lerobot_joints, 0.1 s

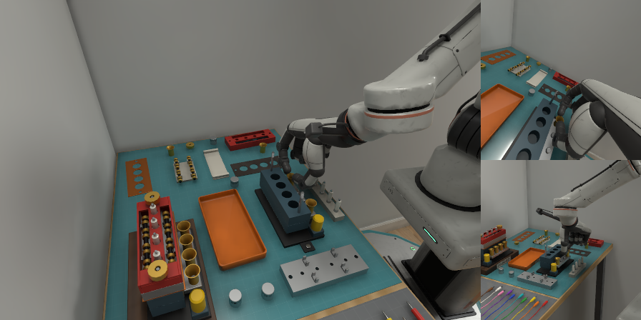R joints -19 -1 126 -68 76 108, 515 -9 58, 17 -4 -98, 14 -99 6, 4, tips 22 48 155, 30 83 158, 9 64 89, -14 61 79, -31 59 72. Torso joints 415. Base. Camera 713 451 462, -13 -80 -59, -99 15 1
{"j1.pos": -19.0, "j2.pos": -0.9, "j3.pos": 126.0, "j4.pos": -68.5, "j5.pos": 75.6, "j6.pos": 107.8, "grip.pos": 3, "thumb_x.pos": 22.4, "thumb_y.pos": 48.3, "thumb_z.pos": 154.8, "index_x.pos": 29.9, "index_y.pos": 82.5, "index_z.pos": 158.4, "middle_x.pos": 9.4, "middle_y.pos": 64.0, "middle_z.pos": 88.7, "ring_x.pos": -14.5, "ring_y.pos": 61.3, "ring_z.pos": 79.4, "little_x.pos": -31.5, "little_y.pos": 59.1, "little_z.pos": 72.4, "t1.pos": 414.8, "forward.pos": 0.0, "left.pos": 0.0, "turn_left.pos": 0.0}

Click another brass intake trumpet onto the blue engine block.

{"j1.pos": -19.0, "j2.pos": -1.2, "j3.pos": 126.4, "j4.pos": -68.2, "j5.pos": 76.2, "j6.pos": 107.8, "grip.pos": 0, "thumb_x.pos": 28.0, "thumb_y.pos": 67.0, "thumb_z.pos": 145.9, "index_x.pos": 29.9, "index_y.pos": 62.9, "index_z.pos": 145.5, "middle_x.pos": 9.4, "middle_y.pos": 64.0, "middle_z.pos": 89.0, "ring_x.pos": -14.8, "ring_y.pos": 61.2, "ring_z.pos": 79.4, "little_x.pos": -30.8, "little_y.pos": 58.7, "little_z.pos": 72.8, "t1.pos": 414.8, "forward.pos": 0.3, "left.pos": 0.0, "turn_left.pos": 0.0}
